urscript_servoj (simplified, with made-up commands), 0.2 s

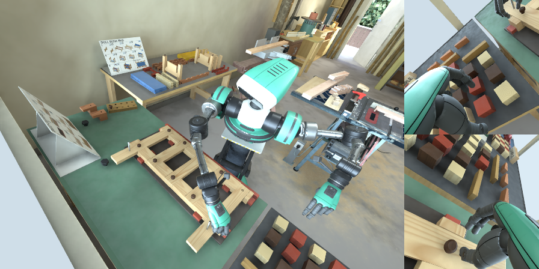R joints 101 2 -78 40 98 -64 -35, 678 68 74, 1 -1 -100, 38 92 0, 31, tips 15 24 125, 24 69 125, 7 69 125, -10 41 66, -22 39 60. L joints 52 109 -27 119 107 -56 4, 463 380 171, 1 1 -100, -96 28 -1, 67, tips 15 -6 124, 24 -88 125, 6 -88 125, -10 -40 66, -22 -39 60. Torso joints 162. Base. Camera 1078 53 849, -72 -24 -65, -44 89 16
right: servoj([1.7587, 0.0410, -1.3571, 0.6948, 1.7166, -1.1165, -0.6091])
right: rq_move(174)
right: set_thumb([0.015, 0.024, 0.125])
right: set_index([0.024, 0.069, 0.125])
right: set_middle([0.007, 0.069, 0.125])
right: set_ring([-0.010, 0.041, 0.066])
right: set_little([-0.022, 0.039, 0.060])
left: servoj([0.9024, 1.9029, -0.4651, 2.0709, 1.8603, -0.9852, 0.0620])
left: rq_move(78)
left: set_thumb([0.015, -0.006, 0.124])
left: set_index([0.024, -0.088, 0.125])
left: set_middle([0.006, -0.088, 0.125])
left: set_ring([-0.010, -0.040, 0.066])
left: set_little([-0.022, -0.039, 0.060])
set_torso([0.162])
set_base([0.000, 0.000, 0.0000])

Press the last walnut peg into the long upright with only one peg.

right: servoj([1.7545, 0.0523, -1.3617, 0.7251, 1.7087, -1.1092, -0.5878])
right: rq_move(173)
right: set_little([-0.021, 0.039, 0.060])
left: servoj([0.9018, 1.9024, -0.4663, 2.0708, 1.8597, -0.9843, 0.0619])
left: rq_move(77)
left: set_little([-0.021, -0.039, 0.060])
set_base([0.000, 0.000, -0.0001])
